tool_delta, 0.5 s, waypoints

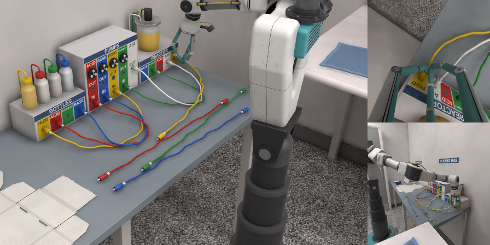R 24 973 1930, -17 98 13, -55 1 -83, 2, tips 0 -7 200, 8 5 199, 2 5 196. Base. Camera 1795, 2 55 83, 100 -3 0

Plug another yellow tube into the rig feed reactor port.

R505500499499498500517t500519493i479487490m511487494 B500500501
